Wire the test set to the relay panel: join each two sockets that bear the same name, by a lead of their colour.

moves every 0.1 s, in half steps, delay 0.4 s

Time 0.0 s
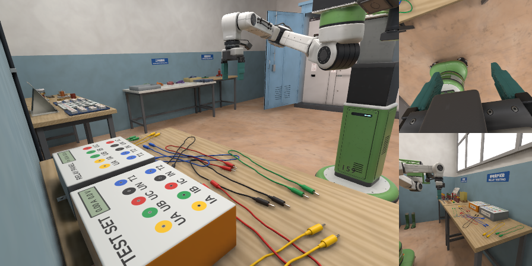C518 R536520502500600500444500583094e605472552

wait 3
Re499496502
Re499494504
Re499492504
R500502500e499490504
Re501488504
Re501486504
Re499486504
Re498486506
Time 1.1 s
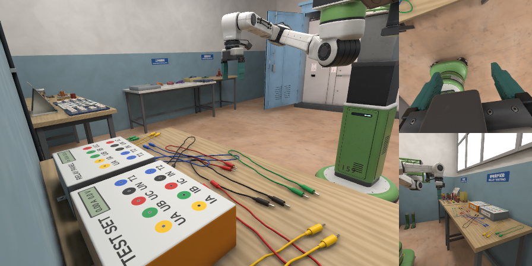C518 R536520502500600500444500583094e605471553

Re498484506
Re498482506
Re499482504
Re499484504
Re499486504
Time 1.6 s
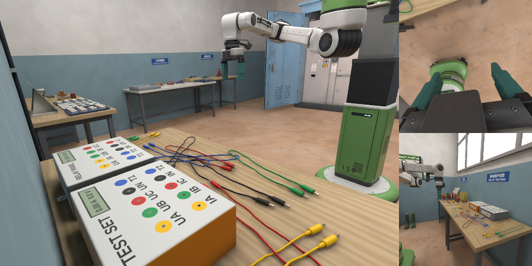C518 R536520503500600500444500583094e605467554

Re499486504
Re499484504
Re499484504
Re497482503
Re497480501
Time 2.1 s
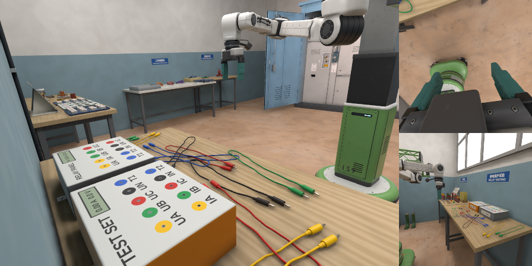C518 R536520503500600500444500583094e604463555

Re499482502
Re499484502
Re499484502
hold
Re497488501
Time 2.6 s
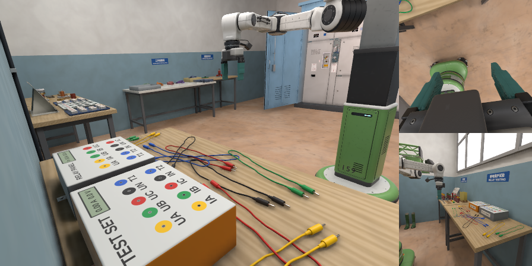C518 R536520502500600500444500583094e603458556

Re499490502
Re499488502
hold
R500496500e500496500
Re501498498
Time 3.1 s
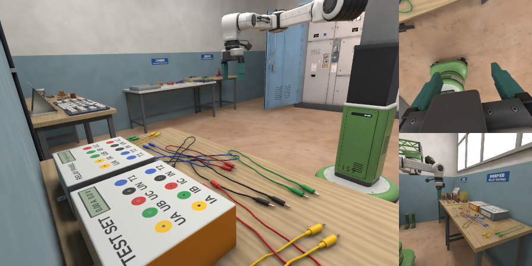C518 R536520502500600500444500583094e603455556

hold
hold
hold
hold
B501501500
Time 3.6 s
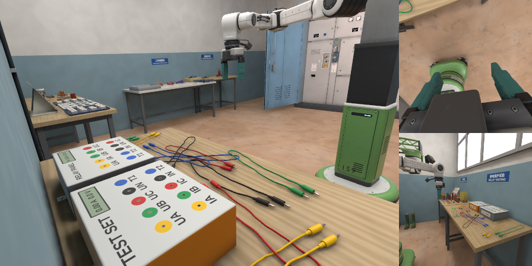C518 R536520503500600500444500583094e603453556

B504503500
B510507500
B516512500
B521516500
B525519500
B530522500
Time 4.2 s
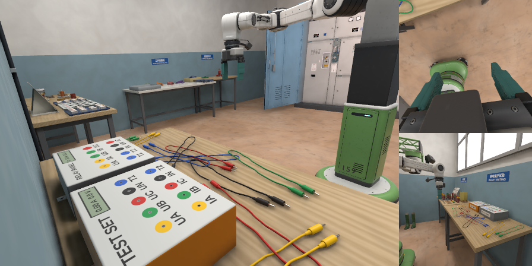C518 R536520501500600500444500583094e603453555

B534525500
B537527499
B539529499
B541530500
B541530500
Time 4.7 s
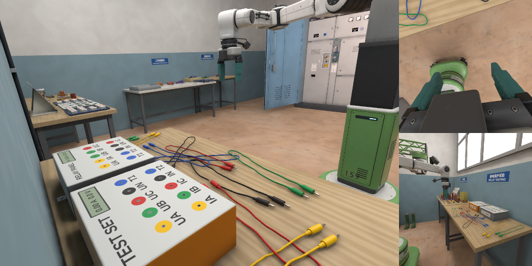C518 R530520485500600500444500583094e598453540

B541530500
B540530500
B538528500
B535526500
B532524500
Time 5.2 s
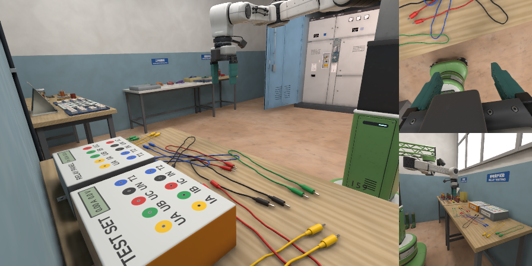C518 R521520459500600500444500583094e589453515

B528521500
B523517500
B518513500
B513509500
B507505500
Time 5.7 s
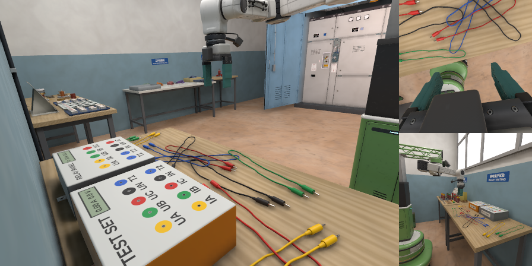C518 R512520436500600500444500583094e580453491

hold
hold
hold
hold
R480512503497508497460
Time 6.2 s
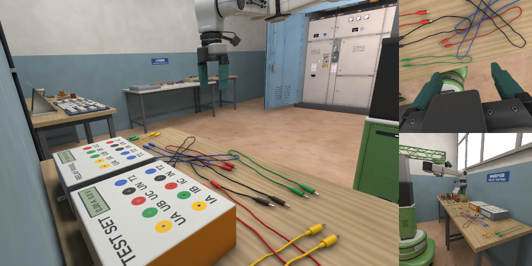C518 R509520427500600500444500583094e576453481

R460524505494518492460
R456536504491532484460
R466538501486544480500
R472538501485550478500
R473536499485552478460
R473534497485552478460e474528484
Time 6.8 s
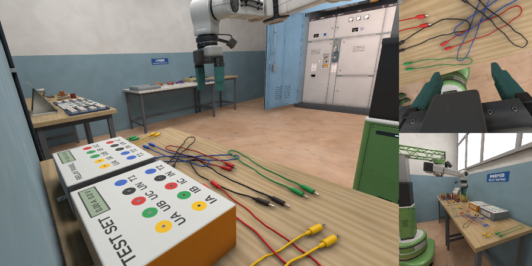C518 R505522428503600498449503586094e573455479

R473534499483552477460e477526486
R473532499483550477462
R471534498485550478500
R469532498485552478500
R469534498483552477500
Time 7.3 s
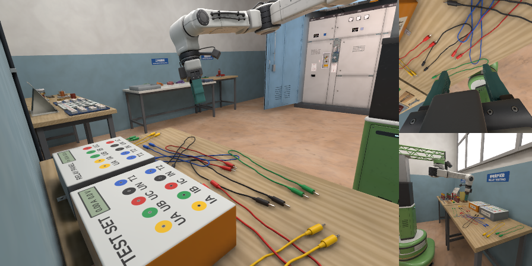C518 R497532428518596479494522597060e564464475

R469532498483550477500
R468532499485550478500
R468532499485552478500e485528482
R468534499485552476500
R466534499485550476500
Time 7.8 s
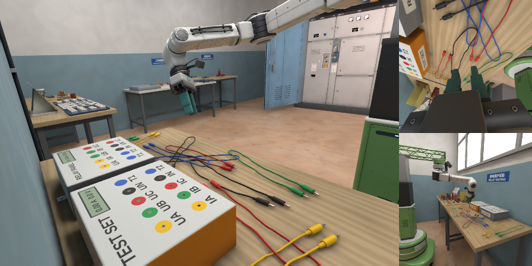C518 R489541427522586455544533584022e559473470

R465534498485550478500
R464532500485552478500
R466534499485552478500
R467536497485552478500e499528485
R468536495485550478500e501526485
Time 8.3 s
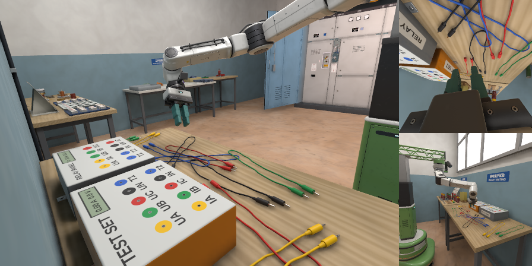C518 R481550427514574434583528549022e555482465

R469542491484548479500e502530484
R472548484486544480500
R478550479492532487500
R485546478496518494500
R491528484
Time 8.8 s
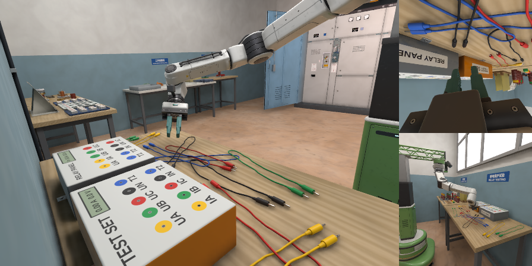C518 R471560426494562422599511502022e553490460

hold
R499500502
hold
hold
R497510484501500498500
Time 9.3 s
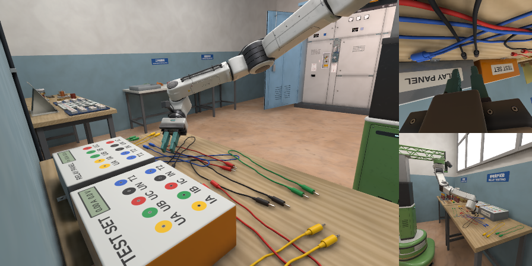C518 R466571421481557420597500477022e552498454

R492522468501502498500
R492528457
R492528461500502500500
R494528468500502500500
R495524477
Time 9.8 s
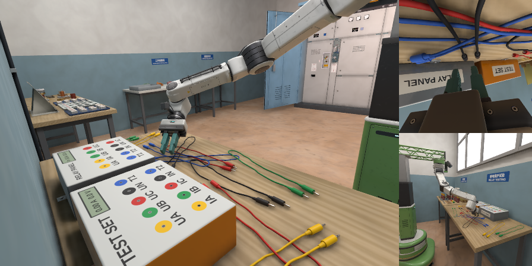C518 R466573419481558420597500477022e552498453

R496518488
R498512493
hold
hold
R500502500500500500478
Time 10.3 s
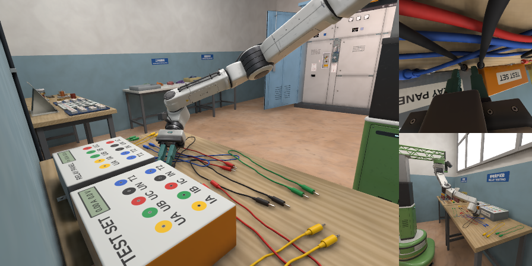C518 R464580411480558421597500476022e549502448

hold
hold
hold
hold
hold
hold
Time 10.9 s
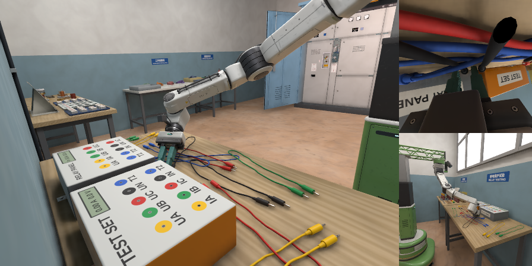C518 R464581411480557420597500476022e548503446

hold
R498468499504498501500e509480529
R496436499509492505500e516460550
R496420501521482514500
R494426498531472521500
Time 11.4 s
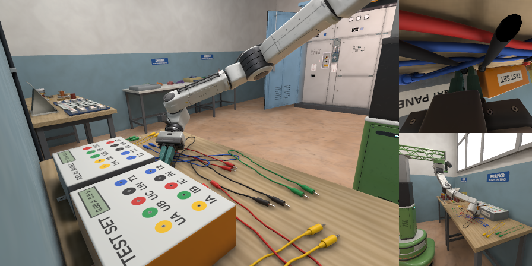C518 R464581411480557421597500476011e548503446

R491432497536466525500
R488438498536464525500
R487442500536464525500
R485442499537464526500e480426514
R484442498537464526500
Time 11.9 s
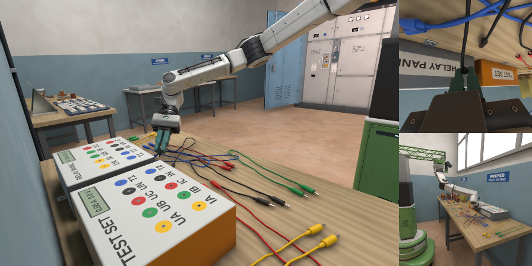C518 R462565410484569429599514492011e551493456

R482442498537464526500
R480442497537466528500
R476442496537466528500
R476444496537466526500
R472444494537464526500e479434488
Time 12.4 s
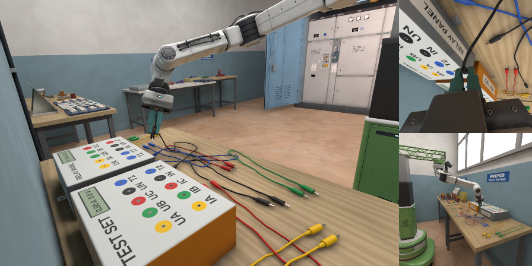C518 R458550410486586451589533532011e546475461

R470444494537464526500
R467444492537466526500
R461448490537466526500
R455454488537466528500
R452472485537464528500
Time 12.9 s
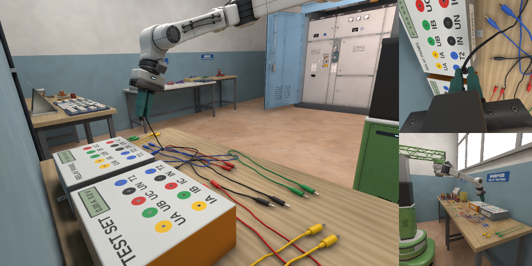C518 R452534409475594476563534569011e541458460

R451498483537464526500e473496469
R458534487537466526500e475522474
R469566491534468525500
R483592494521478518500e490572486
R492602497509490510500e493576485
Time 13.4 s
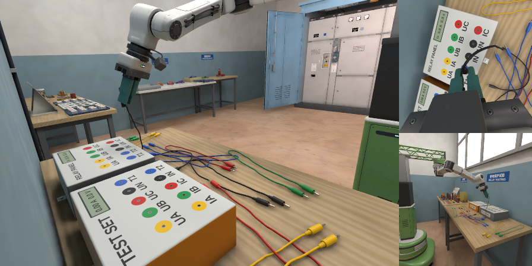C518 R440524406457590497530517594011e536448454

R498590499
R499566502
R502538501500500500500
hold
hold
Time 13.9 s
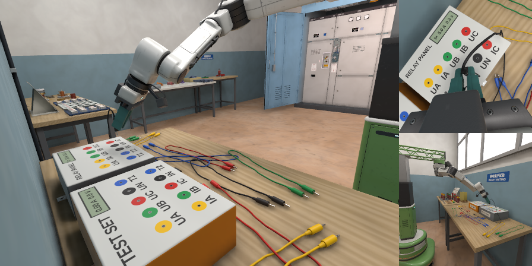C518 R434544404443582505509500600011e531461448

hold
hold
R500504500
R497508501
R497510501
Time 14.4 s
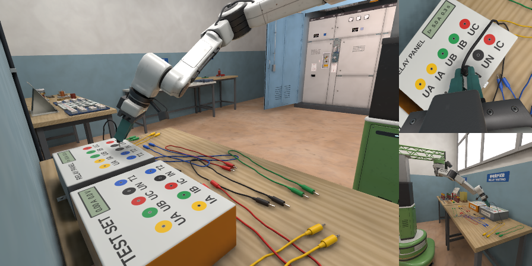C518 R434551404443582505509500600011e531468447

R500508500
R501510498
R500510500
hold
hold
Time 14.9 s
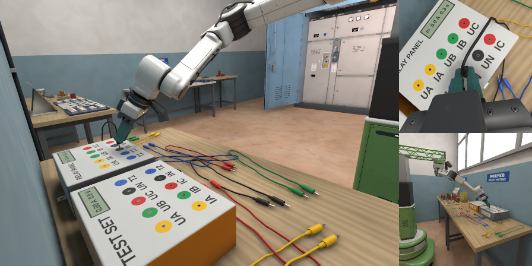C518 R434553404443582505509500600011e531469446

hold
R500510500
R500520500e496508492
R502528501
R502528501
R502526501
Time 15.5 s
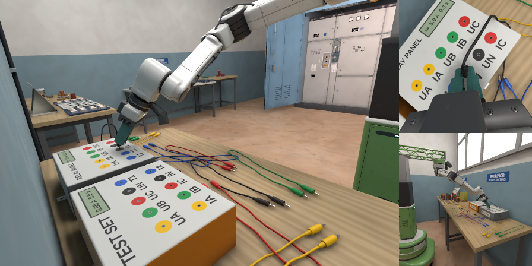C518 R434554404443582505509500600011e531471446

R502520501
R502510501
R502502501
R500498500
R500496500
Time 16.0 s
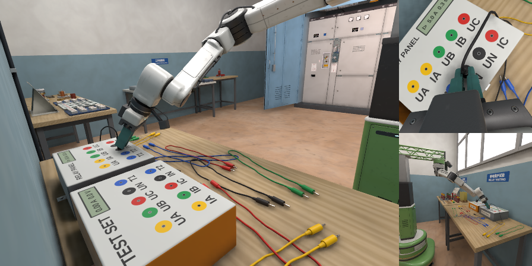C518 R434557404442581505509500600011e531473445

hold
hold
hold
R500498500500500500511
hold
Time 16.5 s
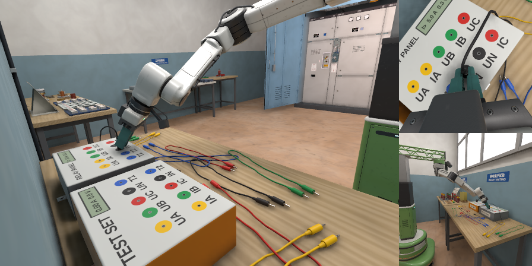C518 R434557404443582505509500600011e531473445

hold
hold
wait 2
R515472499
R526438499e511452529
R527406503e511426534
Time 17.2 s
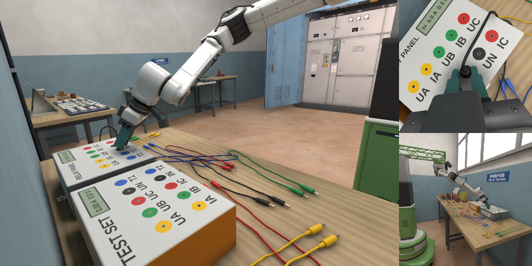C518 R434557404443582505509500600022e531472445

R521394505497504497500e513416530
R529408514486516486500e515424529
R537438522472526477500e523440531
R543482524465532473500e524472528
R541510523463534472500
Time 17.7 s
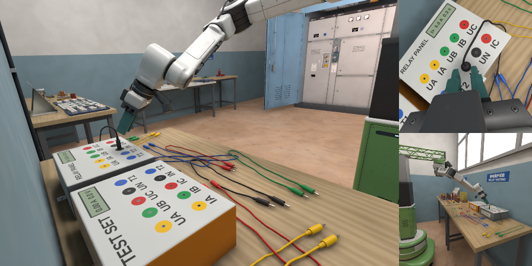C518 R438542404443582505509500600022e533464450

R539534522464536470500
R536536523464536470500
R535536521463534472500e521526518
R535534521463534472500
R533534520465534473500
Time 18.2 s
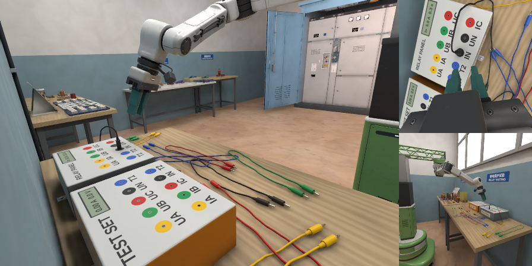C518 R448534410462592494536521591022e538453457

R533534520465534473500
R533534520464534470500
R533532520464534470500
R532532518463534472500
R531532520465534473500e523544506
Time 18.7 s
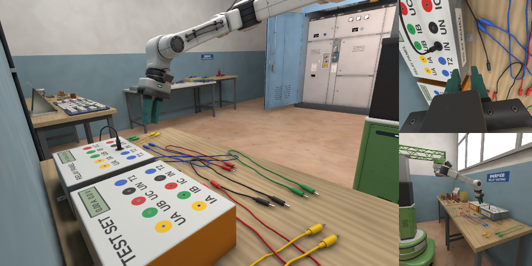C518 R457544415480594472569534564022e544461462

R531532520465534473500e524546504
R529532519465534473500e523548502
R528534516463534472500e520550497
R525534513463534472500
R521542505467532473500
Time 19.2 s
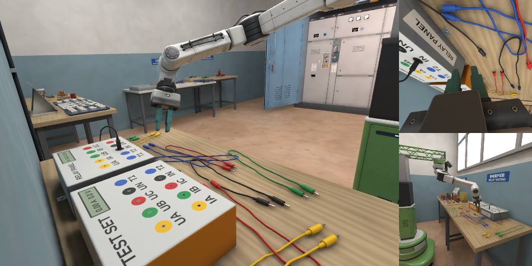C518 R466553420491584446592528528022e551474465

R518550498471528475500
R509552486478520484500
R503548480490510492500
R501530485497504497500
hold
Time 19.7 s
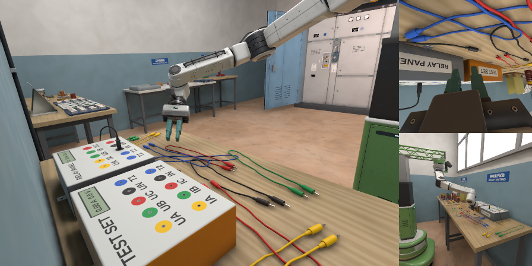C518 R472563423489565425599507492022e556487463

R500500500
hold
hold
R502508482500488500515
R503516461498478499500
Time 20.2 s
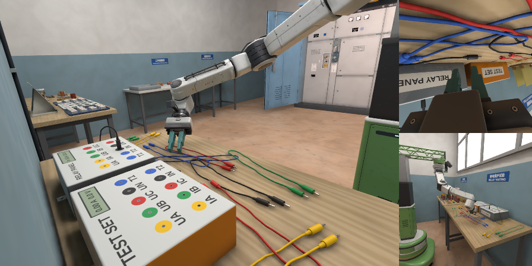C518 R473571420487559421599500484022e556495458

R503522450496474499500
R503520455496474501500
R504520453497472501500
R506522453498474499500
R504522463
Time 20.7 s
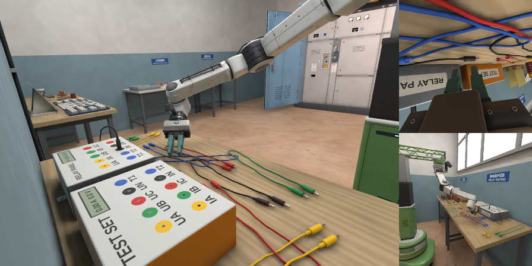C518 R473573415496559419600499494024e552496454

R504522476500496500500
R502518488
R500512494
R500506500500500500500
hold
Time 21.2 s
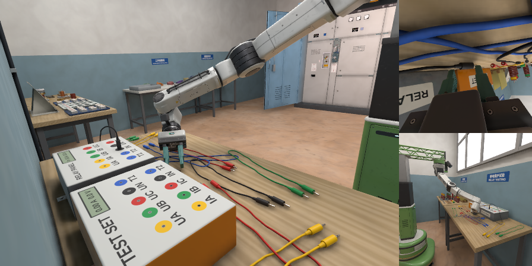C518 R474579404511557419599499513037e539499439

R500502500
R500502500501500498463
hold
hold
hold
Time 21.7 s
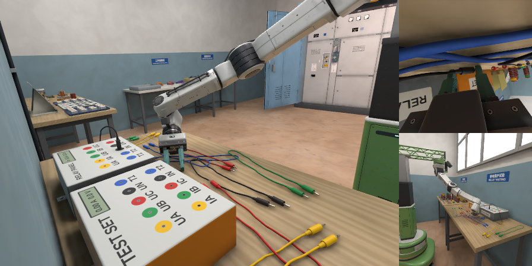C518 R475581403511557418599500513037e538500436

hold
hold
hold
hold
hold
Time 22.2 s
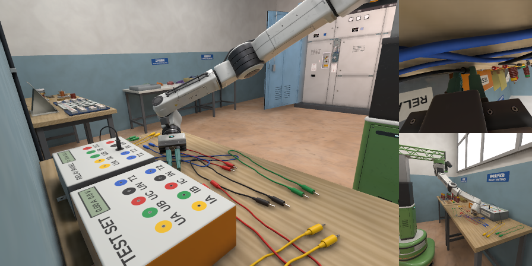C518 R474581403511556418599499513013e537500435

hold
R506476502502498501500e523486544
R511446504503496503500e541472582
R524422511504490512500e553452602
R536416513505482521500e555444596
R544416513509474529500
R547422512513466534500
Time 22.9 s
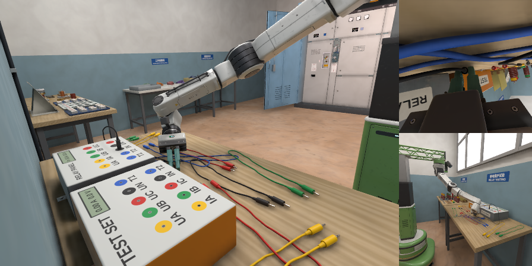C518 R475579403512557419599500514012e539499438

R549428511516462538500
R548430508516460540500
R549432505514460539500e547440548
R549432500514462539500
R551434495516462540500
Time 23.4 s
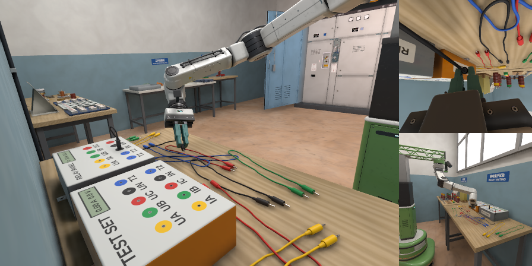C518 R484559406513566426593518533012e554485462

R549436488516462540500
R546438478516462540500
R544440467516462540500
R533444454516462540500
R523450442514462539500e494462500
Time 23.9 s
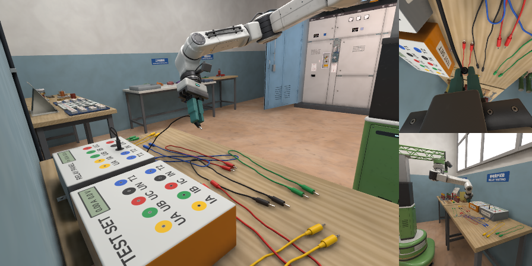C518 R496541407509581441564540565012e567470475

R505460432514462539500
R490470426516462540500
R473480427516462540500
R461490431514464539500
R451498434514464539500
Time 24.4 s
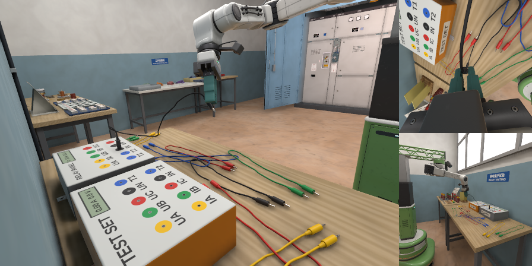C518 R506526397496589455521544587012e573458479

R444504436514464539500
R440512436516464540500e438522459
R437522439515462541500e440524453
R434538441516464540500
R432558440513468536500
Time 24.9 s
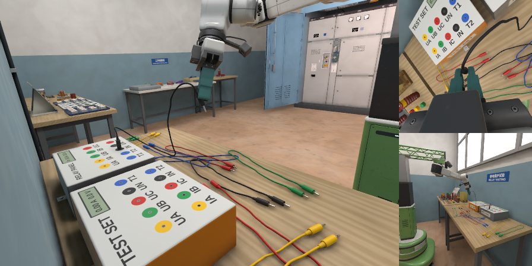C518 R498521379477590464475531592012e558458472

R442578448510476527500
R456594463
R473590480501498504500e491568465
R486578491e501552479
R496550499e504532489
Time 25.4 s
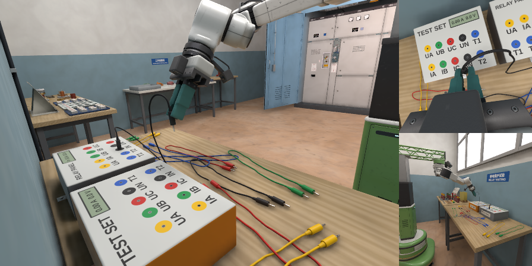C518 R482529362458584465440504580012e542467459

R499522502500500500500e504516495
hold
hold
hold
hold
